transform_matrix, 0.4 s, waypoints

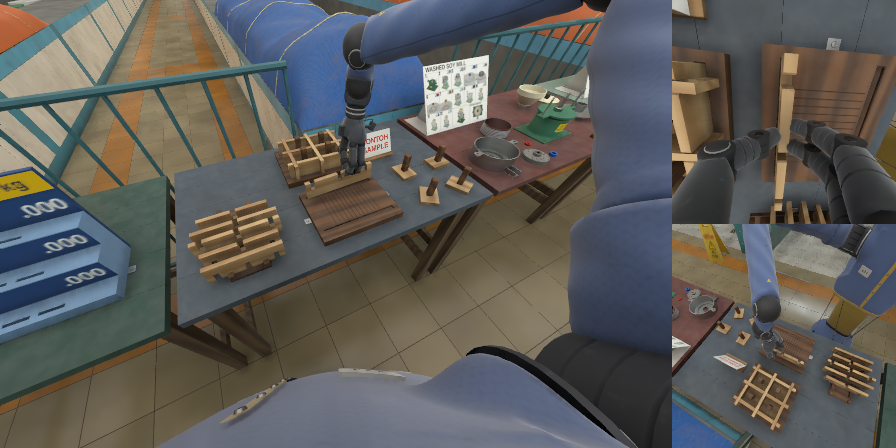R 787 -147 106, -11 10 -99, -95 -31 7, 7, tips 0 -15 175, 15 15 177, -15 15 177. Base. Camera 133 -15 597, 63 -9 -77, -14 -99 0
matrix: 0.300 -0.947 -0.111 0.787 -0.945 -0.311 0.103 -0.147 -0.132 0.074 -0.989 0.106; gripper: 0.007; thumb: 0.000 -0.015 0.175; index: 0.015 0.015 0.177; middle: -0.015 0.015 0.177
base: 0.000 0.000 0.000

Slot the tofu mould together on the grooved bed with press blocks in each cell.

matrix: 0.293 -0.949 -0.121 0.787 -0.943 -0.307 0.127 -0.147 -0.157 0.077 -0.985 0.102; gripper: 0.000; thumb: 0.000 0.010 0.162; index: 0.015 -0.005 0.168; middle: -0.015 -0.006 0.168
